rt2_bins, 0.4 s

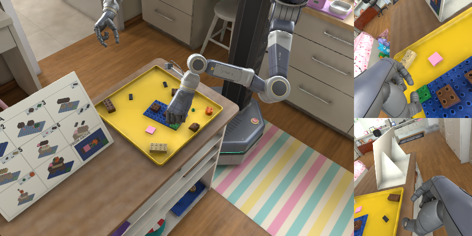R 520 -332 165, 21 79 -57, 97 -25 0, 23, tips 15 20 125, 15 73 125, 7 44 74, -10 41 66, -22 39 59. L 571 96 49, 0 0 -100, -98 -19 0, 5, tips 18 -32 107, 18 -62 108, 7 -44 74, -10 -40 66, -22 -40 59. Base. Camera 1109 572 916, -49 -42 -77, -68 73 3

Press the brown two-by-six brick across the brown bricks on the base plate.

0 128 128 128 128 128 128 193 128 128 128 128 128 128 128 128 128 128 128 128 128 128 128 128 128 128 128 128 128 221 129 134 134 126 120 137 128 128 128 128 128 128 128 128 128 128 128 128
